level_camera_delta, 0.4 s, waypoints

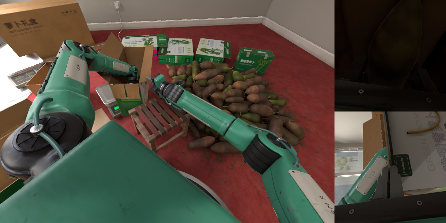R -96 434 582, -65 14 74, 22 97 1, 2. L -227 682 664, 1 94 -34, 100 -1 2, 70. Camera 839, 0 77 64, 100 0 0

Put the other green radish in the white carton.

R500499500500500501498 L500499500500500500490
